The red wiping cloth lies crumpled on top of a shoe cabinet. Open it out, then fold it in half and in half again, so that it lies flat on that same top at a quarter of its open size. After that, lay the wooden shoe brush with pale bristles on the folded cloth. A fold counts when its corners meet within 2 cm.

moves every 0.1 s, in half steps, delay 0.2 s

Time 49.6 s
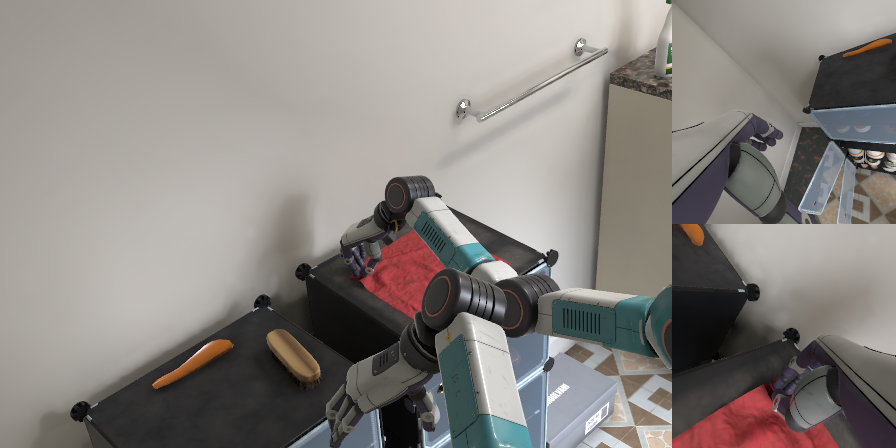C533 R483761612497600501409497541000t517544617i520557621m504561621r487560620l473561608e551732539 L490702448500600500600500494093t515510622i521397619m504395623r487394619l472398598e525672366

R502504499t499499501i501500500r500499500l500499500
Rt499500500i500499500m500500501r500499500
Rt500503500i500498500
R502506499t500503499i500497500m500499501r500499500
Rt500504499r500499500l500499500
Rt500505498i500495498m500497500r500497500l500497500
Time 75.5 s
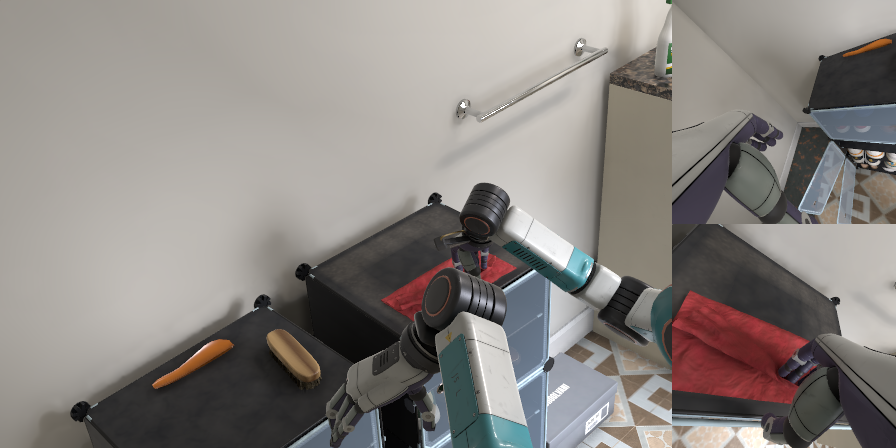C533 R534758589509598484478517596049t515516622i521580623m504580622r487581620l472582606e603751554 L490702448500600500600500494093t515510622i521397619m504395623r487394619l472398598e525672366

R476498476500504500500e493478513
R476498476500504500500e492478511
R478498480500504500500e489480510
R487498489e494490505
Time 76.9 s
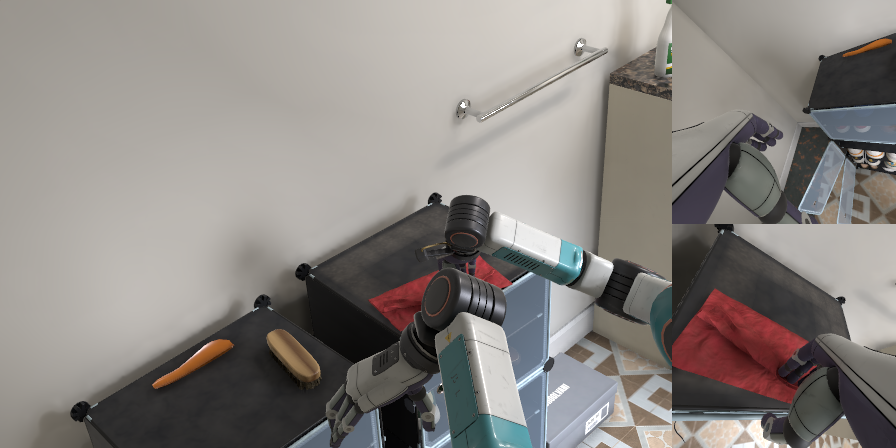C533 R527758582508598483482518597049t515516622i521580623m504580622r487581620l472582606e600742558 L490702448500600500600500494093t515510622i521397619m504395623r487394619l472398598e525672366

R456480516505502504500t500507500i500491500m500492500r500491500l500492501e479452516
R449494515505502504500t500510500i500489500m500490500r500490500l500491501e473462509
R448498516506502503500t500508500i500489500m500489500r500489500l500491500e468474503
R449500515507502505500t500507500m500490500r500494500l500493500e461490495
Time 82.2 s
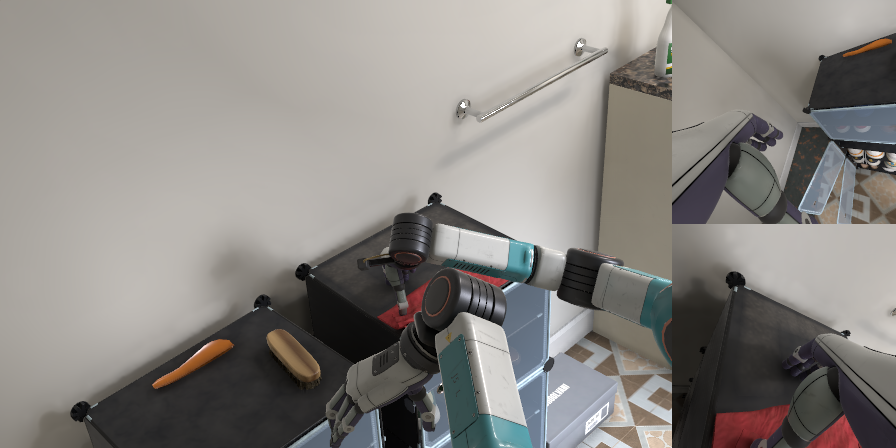C533 R499760591499600500485500599089t515491620i521595621m504595623r487596620l472595602e583736557 L490702448500600500600500494093t515510622i521397619m504395623r487394619l472398598e525672366

Rt499494500i500507498m500508500r500508500l500506497
Rm500505500
Rt499499500
Rt500502500
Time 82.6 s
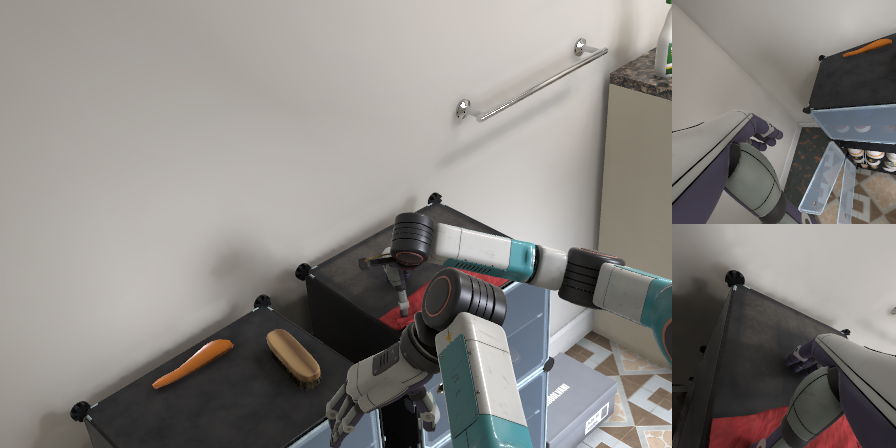C533 R500760591499600499485500599093t515486621i521602620m504604623r487604620l472601599e583736557 L490702448500600500600500494093t515510622i521397619m504395623r487394619l472398598e525672366

R500496500500500500500t500503501
R500474500502498499500t500504501
R503452501504502498500t500504501
R513452502502516499500
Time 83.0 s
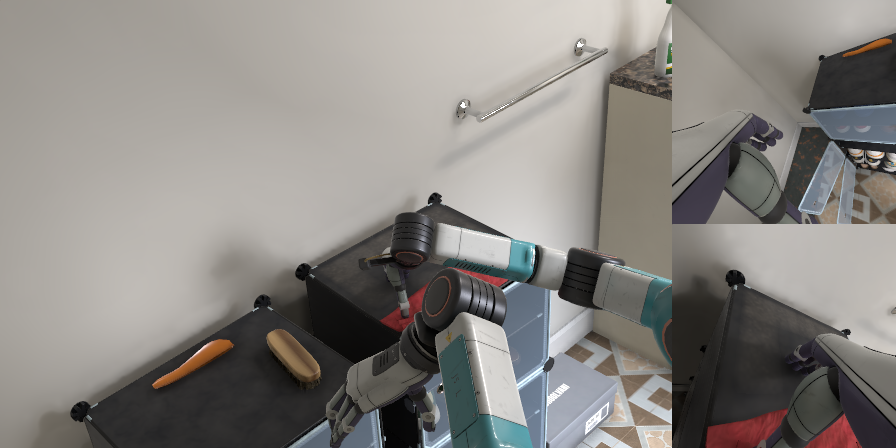C533 R500760591500600499485501599093t515487621i521603619m504605623r487606620l472602598e583735558 L490702448500600500600500494093t515510622i521397619m504395623r487394619l472398598e525672366

R520468508500530500500
R528486515501546497500
R532494517500554496500e474488493
R527496513500550496500e490452512
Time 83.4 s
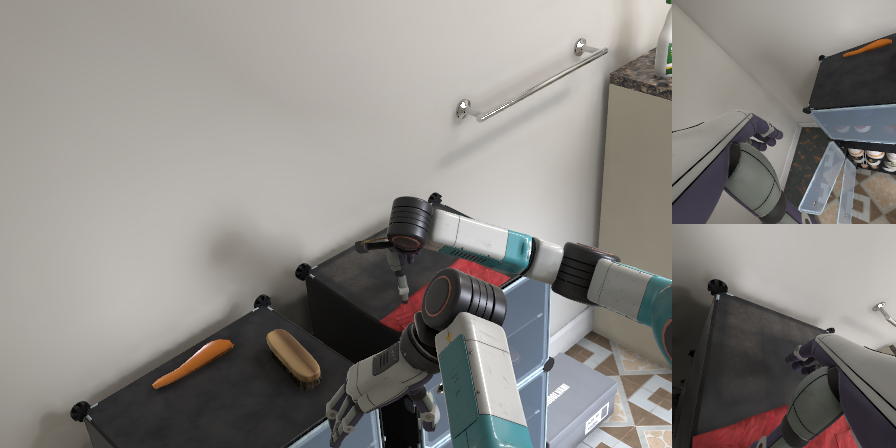C533 R503751593500600500501500600093t515490622i521603619m504605623r487606620l472602598e579733557 L490702448500600500600500494093t515510622i521397619m504395623r487394619l472398598e525672366

R524498512501542497500e507424526
R527498513499538498500e508422523
R526500511498538496500e500430513
R526500511498540496500e495436507
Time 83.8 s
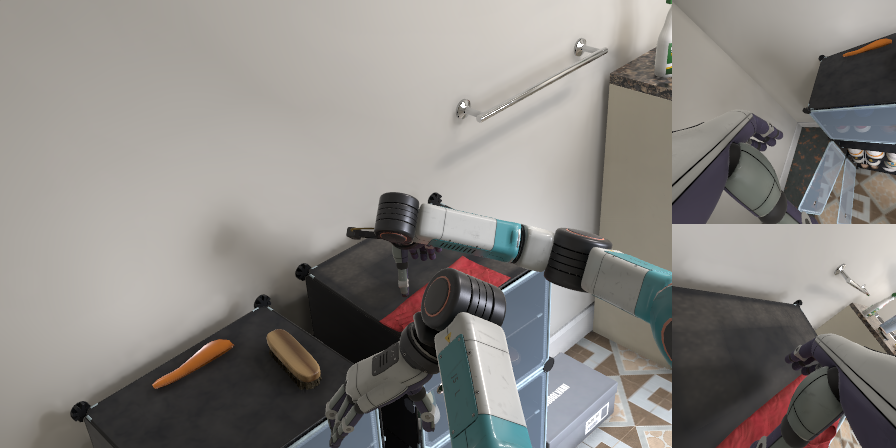C533 R509751596503600500537499593093t515490622i521603619m504605623r487606620l472602598e578720560 L490702448500600500600500494093t515510622i521397619m504395623r487394619l472398598e525672366

R525500514501540497500e492446502
R519498510501528497500e493462499
R509498504499512498500e495484498
R503500501e502498499
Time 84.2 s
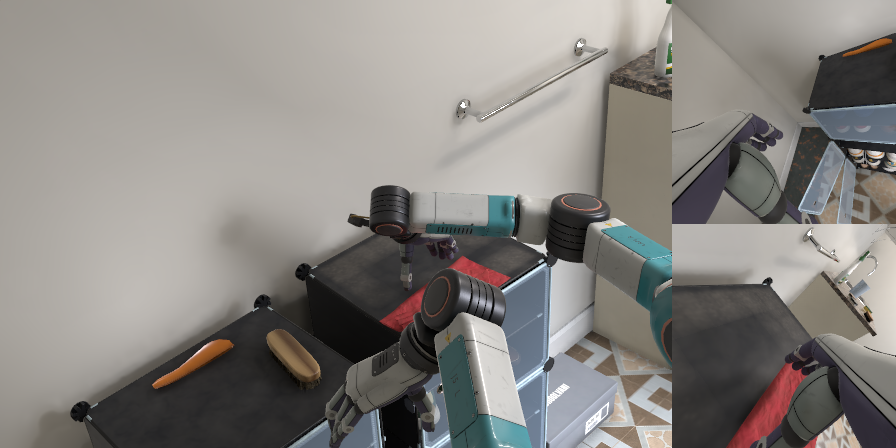C533 R514751598504600498562499578093t515490622i521603619m504605623r487606620l472602598e577708561 L490702448500600500600500494093t515510622i521397619m504395623r487394619l472398598e525672366

hold
hold
R502508499
R502524499
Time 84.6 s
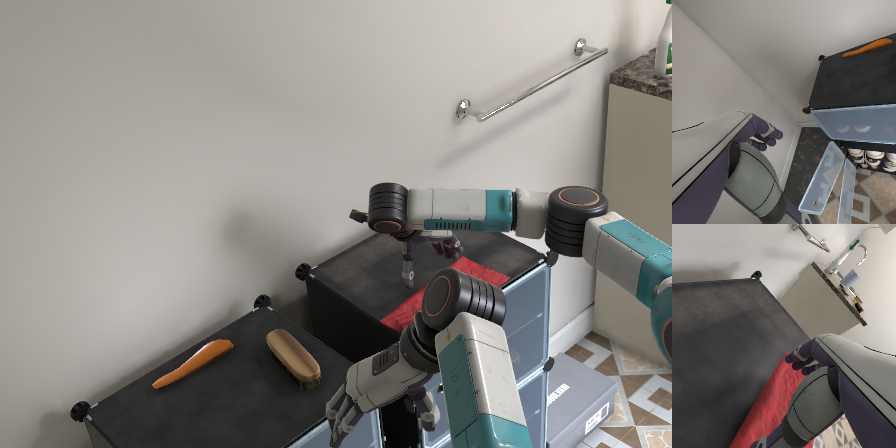C533 R515751599505600497564499577093t515490622i521603619m504605623r487606620l472602598e577708561 L490702448500600500600500494093t515510622i521397619m504395623r487394619l472398598e525672366

R502536499
R501538497
R501526497
R502510499499500503500
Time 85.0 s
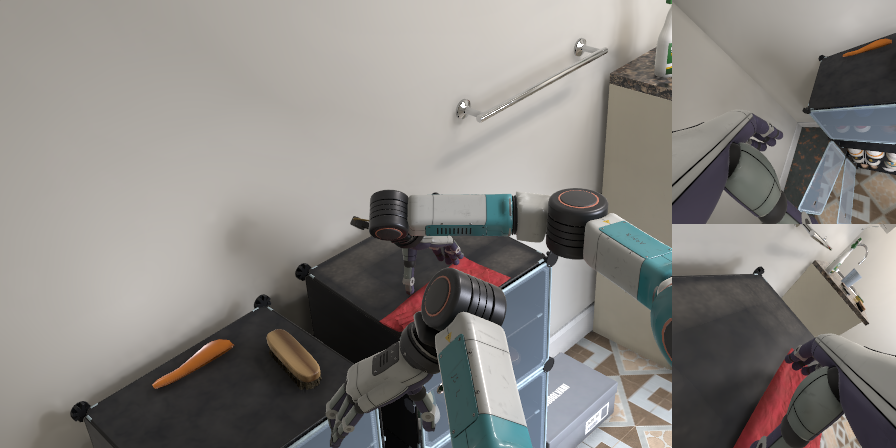C533 R515757598505600498564499577093t515490622i521603619m504605623r487606620l472602598e577710561 L490702448500600500600500494093t515510622i521397619m504395623r487394619l472398598e525672366

hold
R502498499500500500500
hold
R502502499
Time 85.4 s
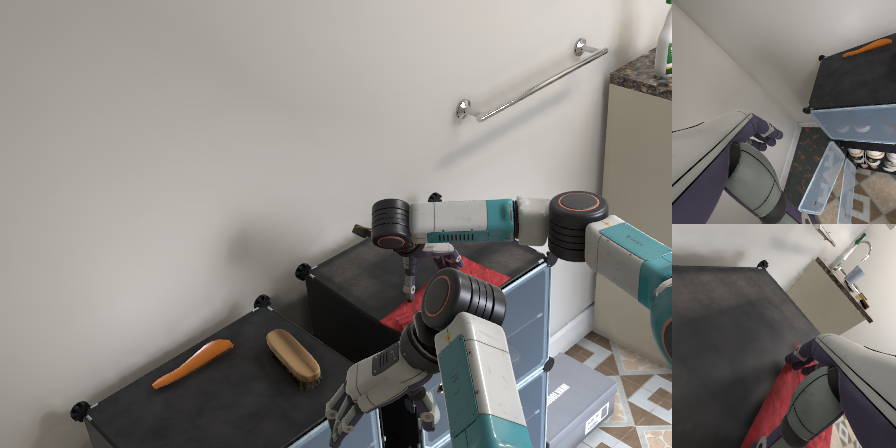C533 R515759598504600497564500577093t515490622i521603619m504605623r487606620l472602598e577710561 L490702448500600500600500494093t515510622i521397619m504395623r487394619l472398598e525672366

R502504499
R502506499499500498500
R500506500
R502506499
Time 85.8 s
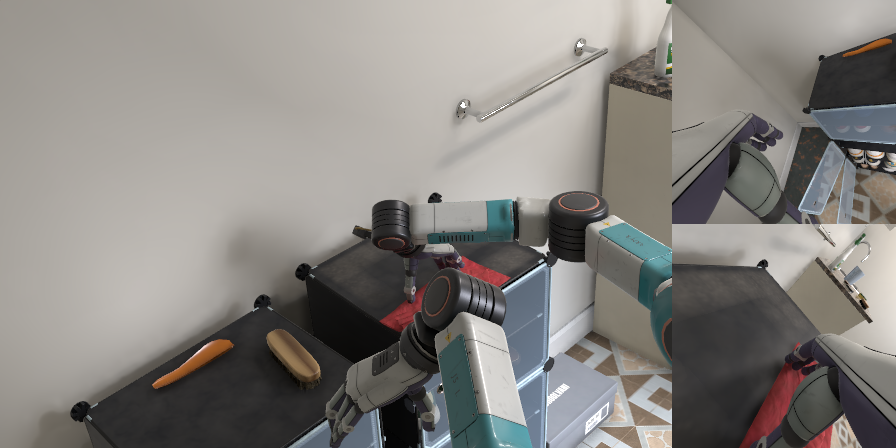C533 R515760598504600497564499577093t515490622i521603619m504605623r487606620l472602598e577711561 L490702448500600500600500494093t515510622i521397619m504395623r487394619l472398598e525672366

R502506499
R509506509
R522504520502502499500
R533504528502506499500t500502501
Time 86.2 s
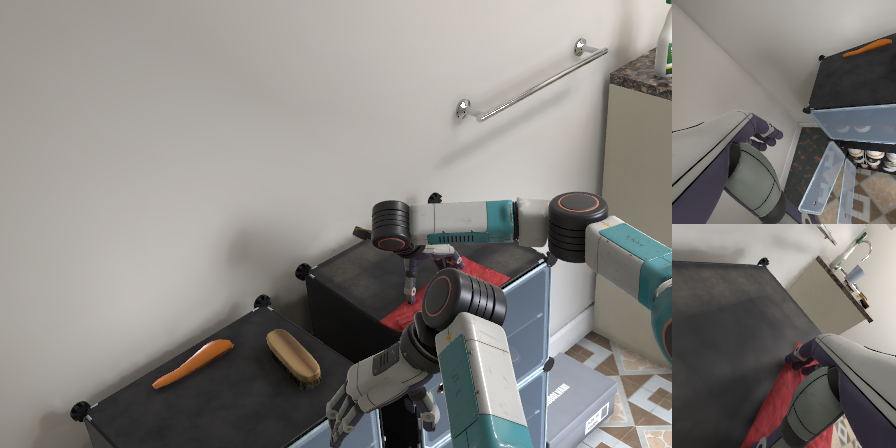C533 R516760598504600496564500577093t515489622i521603619m504605623r487606620l472602598e578711561 L490702448500600500600500494093t515510622i521397619m504395623r487394619l472398598e525672366

R536504531
R539504523502506499500t501503501m500501500
R540504508502506499500t501504501
R542504494501506497500t501505501m500502500
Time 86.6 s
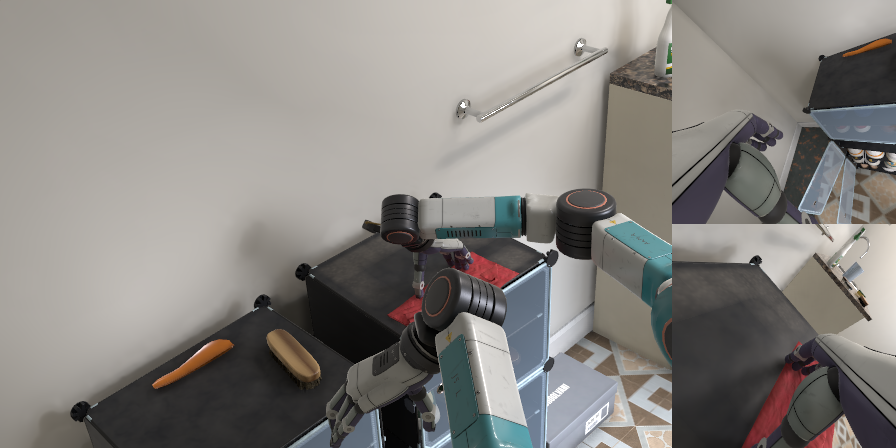C533 R522760604504600497566500575093t514488622i521603619m504604623r487606620l472602598e583710563 L490702448500600500600500494093t515510622i521397619m504395623r487394619l472398598e525672366

R539504480499504498500
R535504473499504498500t500505501
R534504471501504497500
R529504474t499504501
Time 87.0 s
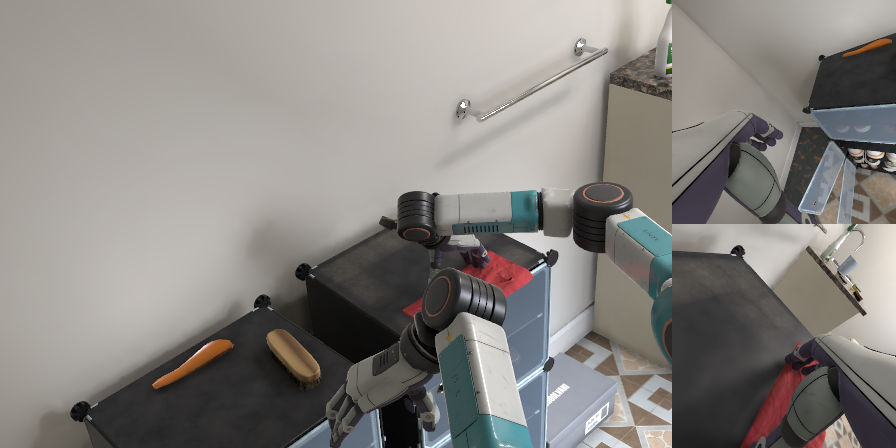C533 R530760601504600496569500572093t516490622i521603619m504606623r487606620l472602598e592709566 L490702448500600500600500494093t515510622i521397619m504395623r487394619l472398598e525672366

R524504476
R520504478t498503501
R520504478m500499500
R518506479
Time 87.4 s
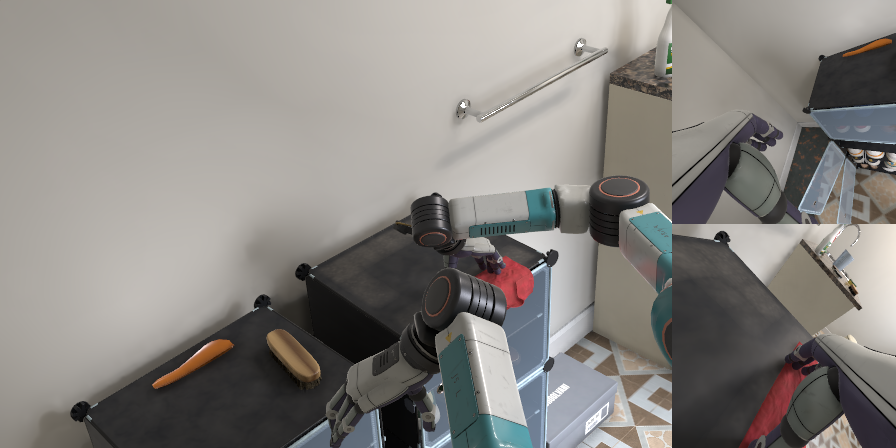C533 R536760595504600496571500571093t516491622i521603619m504606623r487606620l472602598e597707567 L490702448500600500600500494093t515510622i521397619m504395623r487394619l472398598e525672366

R518504479t498503500
R513504482
hold
hold
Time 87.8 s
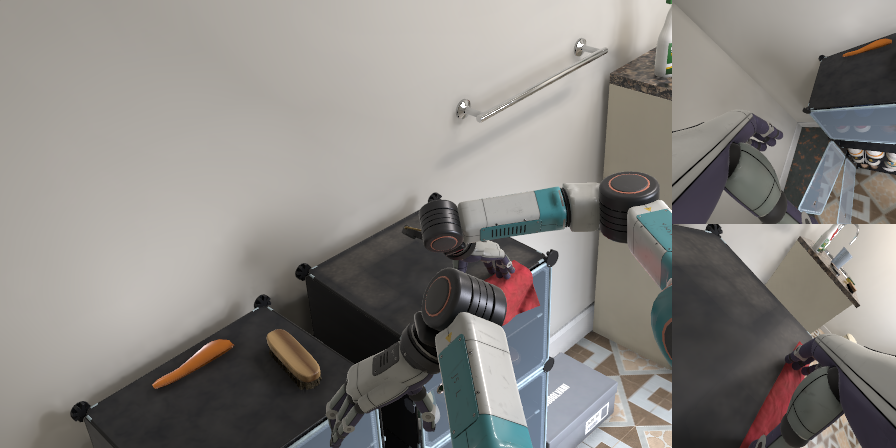C533 R539760591504600496570500571093t515491622i521603619m504605623r487606620l472602598e601707567 L490702448500600500600500494093t515510622i521397619m504395623r487394619l472398598e525672366

Rt498501500
hold
hold
hold
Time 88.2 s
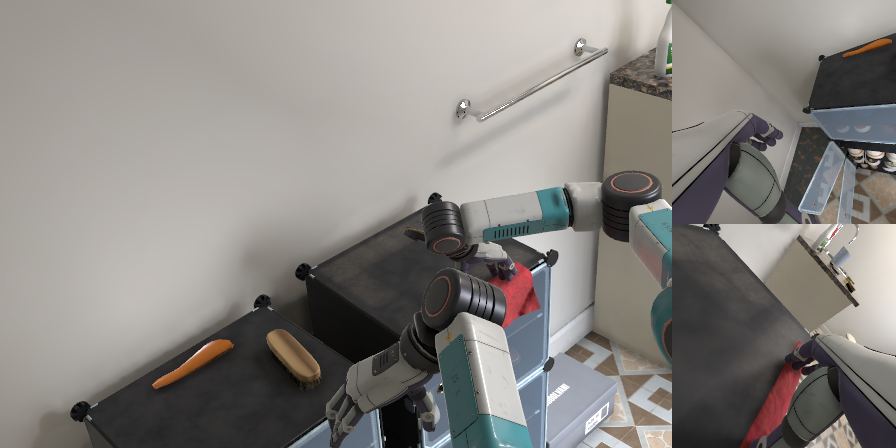C533 R539760591504600496571500571093t515491622i521603619m504605623r487606620l472602598e601706567 L490702448500600500600500494093t515510622i521397619m504395623r487394619l472398598e525672366

Rt499500501
hold
R502504499
Rt500501500
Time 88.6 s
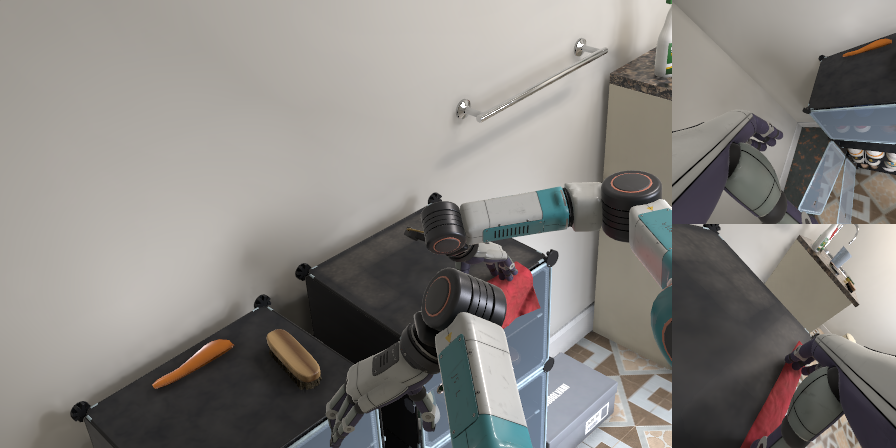C533 R539760591504600496571500571093t514490622i521603619m504605623r487606620l472602598e601707567 L490702448500600500600500494093t515510622i521397619m504395623r487394619l472398598e525672366

hold
R500506500
R493506508t501501500
R487506518
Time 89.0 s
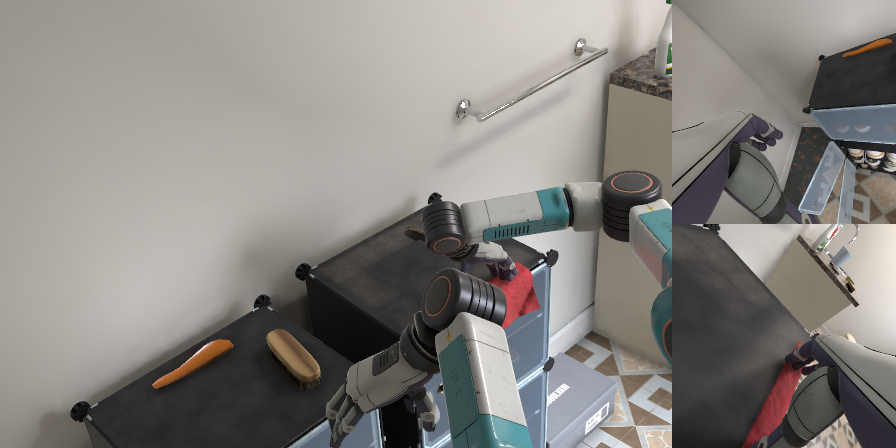C533 R540760591504600496571500571093t514490622i521603619m504605623r487606620l472602598e601707567 L490702448500600500600500494093t515510622i521397619m504395623r487394619l472398598e525672366

R483506523
R483506523t504502501
R481506524t505502501
R479506525
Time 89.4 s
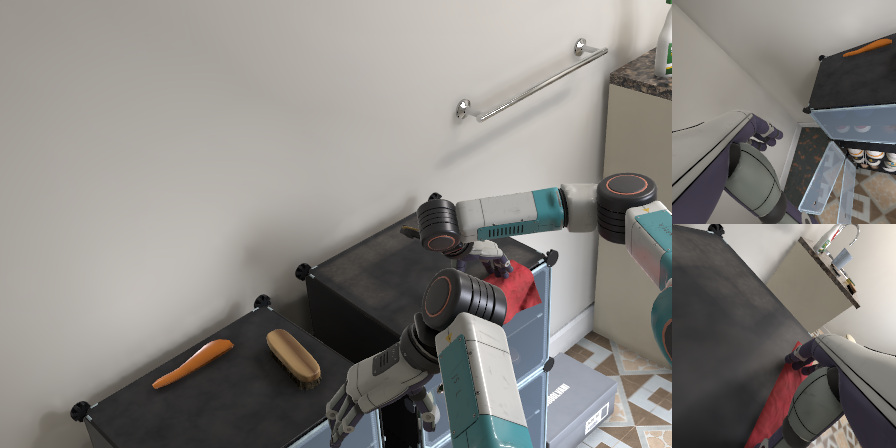C533 R537761594504600496570500571093t511489621i521603619m504605623r487606620l472602598e597708567 L490702448500600500600500494093t515510622i521397619m504395623r487394619l472398598e525672366

R476508528504498500500t506503501
R475508534504496500500t506503501
R471508535502494499500t507504501
R470508538502494499500t507504501
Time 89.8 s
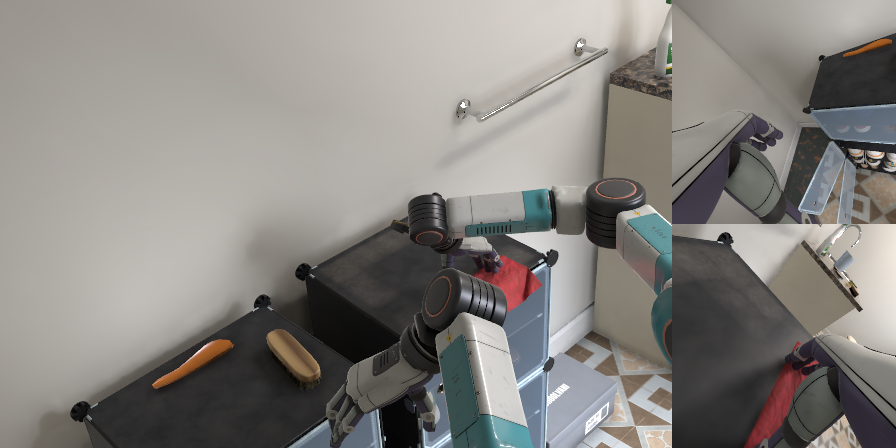C533 R532761600504600496570500572093t512489621i521603619m504605623r487606620l472602598e592709566 L490702448500600500600500494093t515510622i521397619m504395623r487394619l472398598e525672366

R471508535504494498500t507504501m501499501
R471508535504494498500
R472508537504496498500t506503501
R470510538504496498500
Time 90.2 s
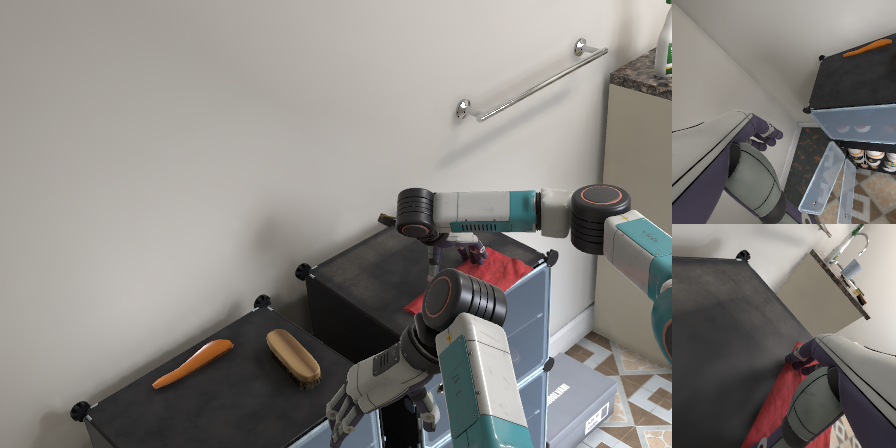C533 R526760608504600496566500575093t515490622i521603619m504605623r487606620l472602598e584710564 L490702448500600500600500494093t515510622i521397619m504395623r487394619l472398598e525672366

R469510536502494499500t505503501
R473508534m501499500
R483508523504498498500
Rt504504501
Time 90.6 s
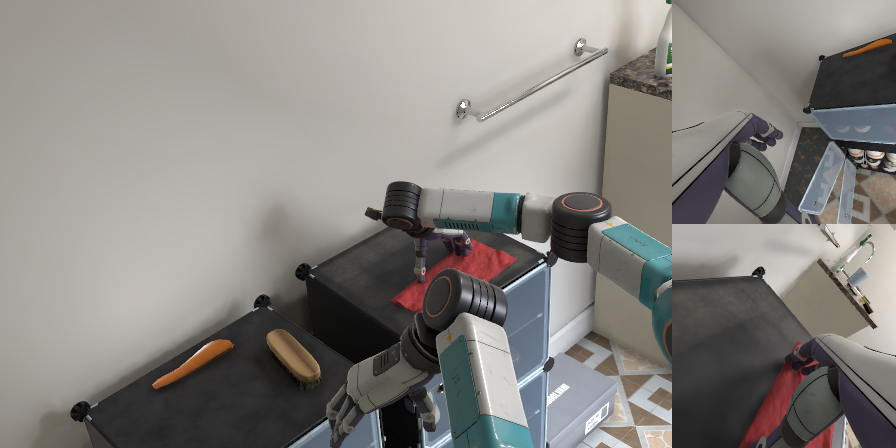C533 R520760615504600496563500577093t516490622i521603619m504606623r487606620l472602598e575711560 L490702448500600500600500494093t515510622i521397619m504395623r487394619l472398598e525672366

Rt504504501
Rt503504501
R500498500500500500500
R500484500502500499500
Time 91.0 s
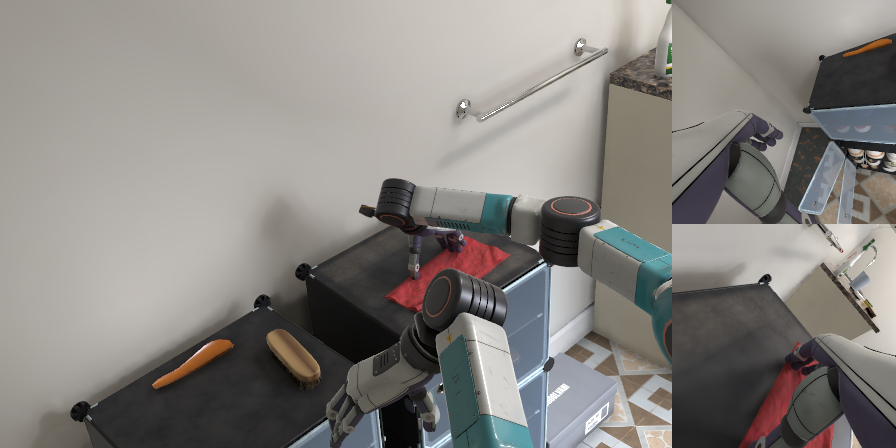C533 R519760617504600496563500578093t516489622i521603619m504605623r487606620l472602598e573711560 L490702448500600500600500494093t515510622i521397619m504395623r487394619l472398598e525672366

R500472500504500498500t501503501
R503462494t497498500m499500500
R508462489503502501500
R515472481505506504500t497497499
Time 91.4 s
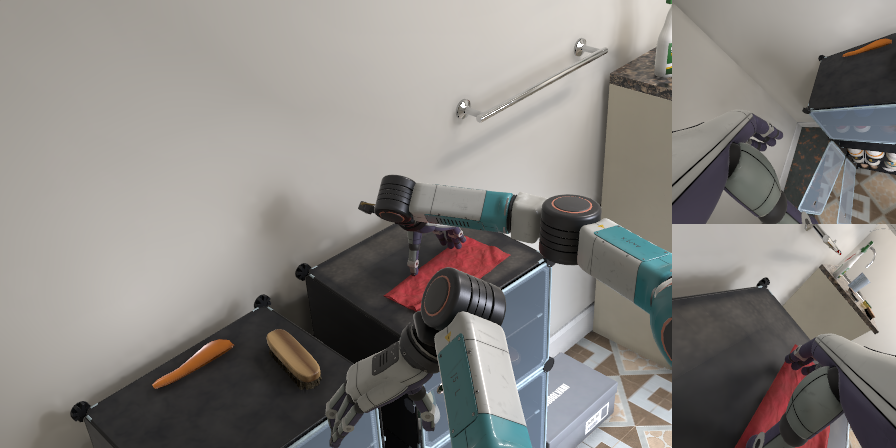C533 R519756617505600497563499578093t519493623i521603619m505605623r487606620l472602598e574710560 L490702448500600500600500494093t515510622i521397619m504395623r487394619l472398598e525672366

R520482474506508503500t498500499i500499500m500499499r500498500l500499501
R519490476504506503500t499504500i500495502m500495500r500495500l500496502
R515496481501504502500t500508500i500493502m500492500r500492500l500494503
R512498485500504500500t500510500i500491502m500490500r500490500l500493504
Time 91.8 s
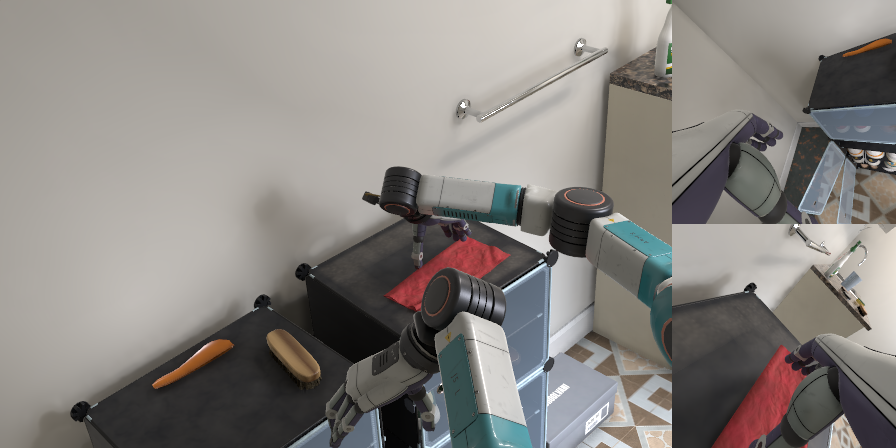C533 R522751613503600501566497575093t515491622i521603619m504604623r487604620l472601599e581709563 L490702448500600500600500494093t515510622i521397619m504395623r487394619l472398598e525672366

R512500485502504499500t500511500i500492502m500489500r500489500
R511500483503504501500t500511500i500493502m500489500r500490499l500495502
R512500485t500511500i500492501m500489500r500490499l500494502
R507500492500502500500t500509500i500491501m500489500r500490500l500492503
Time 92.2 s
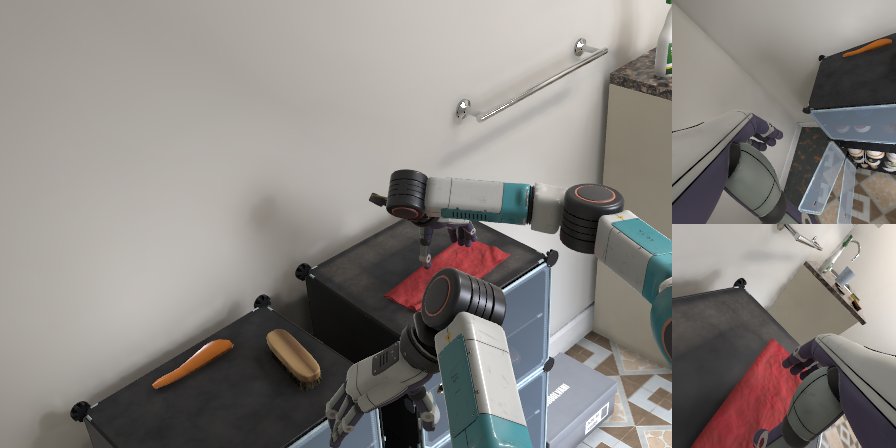C533 R524751609502600502568497573074t515503622i521592622m504591623r487592620l472594602e585709564 L490702448500600500600500494093t515510622i521397619m504395623r487394619l472398598e525672366

Rt500506500i500490500m500489500r500490500
R499500498t500505500i500490500m500495500r500490500l501495502
Rt500505500i500490500m500495500r500495500l501494502
Rt500506500i500496500m500496500r500496500l500492502
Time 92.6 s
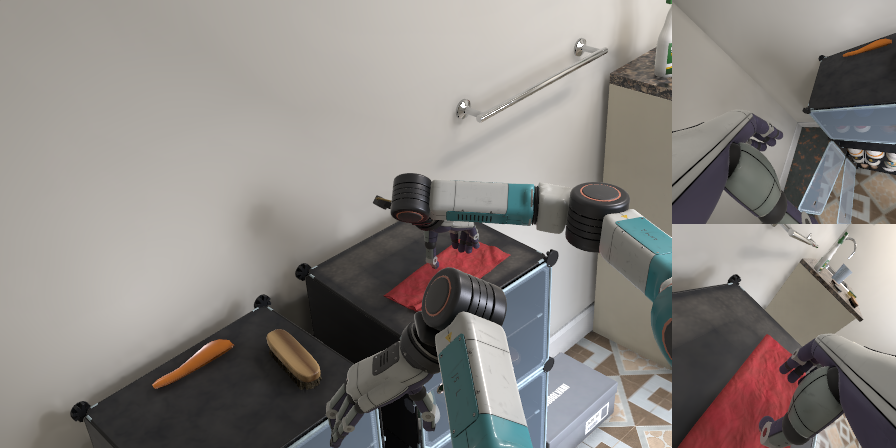C533 R525751608502600503569497572050t515513622i521581623m504578623r487579619l472585605e586709564 L490702448500600500600500494093t515510622i521397619m504395623r487394619l472398598e525672366

Rt500502500m500499500l500495501
Rt500509498i500492499m500495499l500495501
Rt500496500i500499500m500499500l500499500
Rt499499500i500499500l500498500
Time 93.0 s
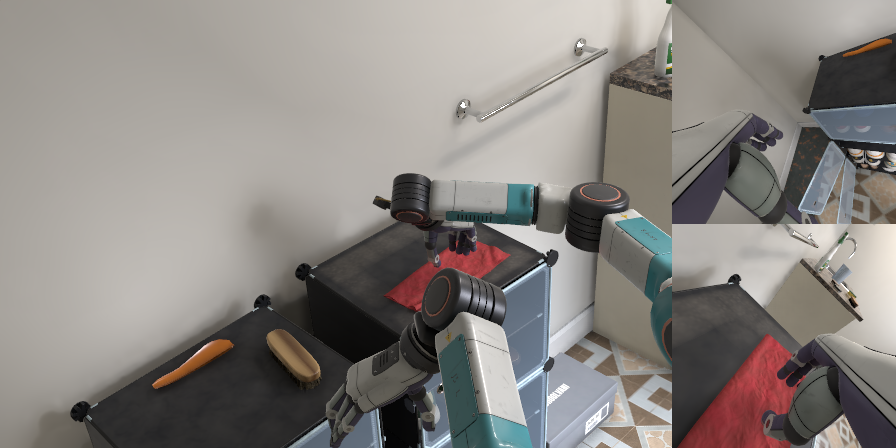C533 R526751608502600503569497572040t516519622i521575623m504574623r487574619l472578607e586709564 L490702448500600500600500494093t515510622i521397619m504395623r487394619l472398598e525672366

R500506500t499500500i500503500
R502516499498502501500t500503500i500501500
R502524499t500503500
R503526501498500501500
